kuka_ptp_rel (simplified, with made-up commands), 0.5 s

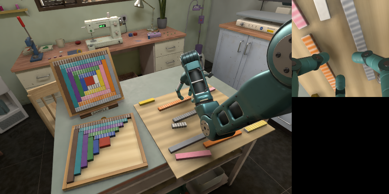R joints 26 20 109 -25 -97 -149, 446 -225 84, 0 1 -100, -40 92 1, 46, tips 0 -31 152, 27 16 152, -27 16 152. Torso joints 651. Base. Camera 73 330 583, 64 -48 -60, -64 -76 -7

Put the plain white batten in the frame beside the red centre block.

PTP_REL {A1 10.11, A2 5.21, A3 -11.49, A4 -1.38, A5 4.36, A6 4.95}
GRIP(46.0)
